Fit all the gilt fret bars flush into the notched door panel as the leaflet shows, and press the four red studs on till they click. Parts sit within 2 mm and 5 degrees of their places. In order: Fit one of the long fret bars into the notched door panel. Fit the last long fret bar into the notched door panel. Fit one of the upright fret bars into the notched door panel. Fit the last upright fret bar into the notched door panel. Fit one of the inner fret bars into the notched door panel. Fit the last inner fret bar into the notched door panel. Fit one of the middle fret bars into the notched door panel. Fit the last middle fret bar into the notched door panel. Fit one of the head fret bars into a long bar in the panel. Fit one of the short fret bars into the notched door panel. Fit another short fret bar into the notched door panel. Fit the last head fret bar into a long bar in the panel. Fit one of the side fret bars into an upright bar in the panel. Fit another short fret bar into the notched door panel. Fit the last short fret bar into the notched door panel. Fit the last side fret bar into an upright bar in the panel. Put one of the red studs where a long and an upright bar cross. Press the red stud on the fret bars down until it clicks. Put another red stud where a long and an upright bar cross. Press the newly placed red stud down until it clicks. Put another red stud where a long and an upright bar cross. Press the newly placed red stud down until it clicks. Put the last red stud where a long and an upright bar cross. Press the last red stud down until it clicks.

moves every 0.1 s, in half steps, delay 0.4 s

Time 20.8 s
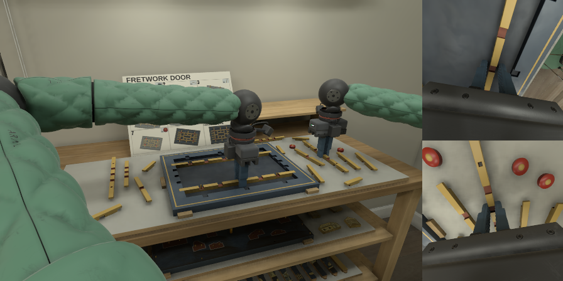C523 R595597450500600500597500523011e704559389 L519596404500600500528500404022e409523345

R433462472500498500500 L447478503500470500500e476498474
R410480465 L427492506500466500500e465506465
R399494462500498500500 L421496508500464500500e463508462
R401498462500498500500 L422496508500464500500e467508463
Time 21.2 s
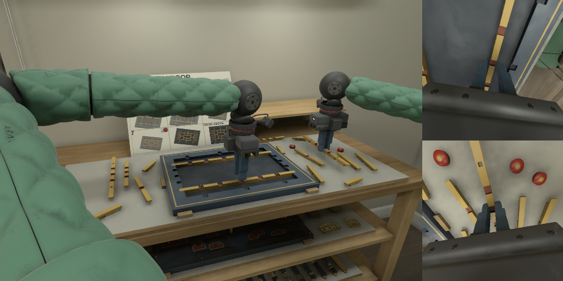C523 R594591449500600500597500522011e703557391 L519589404500600500530500405021e409520343

R399498460500496500500 L422496508500462500500e466510461
R400496458 L421496508500462500500e468512461
R402496459 L421496508502464501500e471512464
R407498462499498502500 L421498508502464501500e473512465
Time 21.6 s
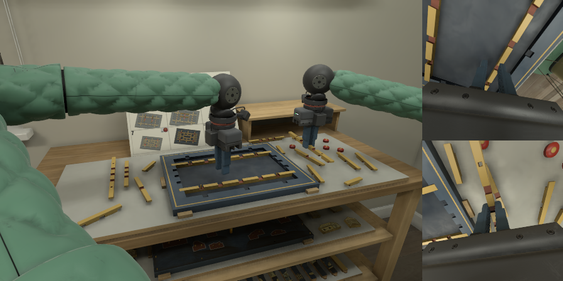C523 R573586442500600500597500524011e688556401 L502586406500600500555500416021e399519332

R422504469 L421498508500464500500e476512468
R444520477 L422498508500464500500e476514468
R469522487 L424496509499464502500e479510471
R488512492500498500500 L422498508499462502500e481510472
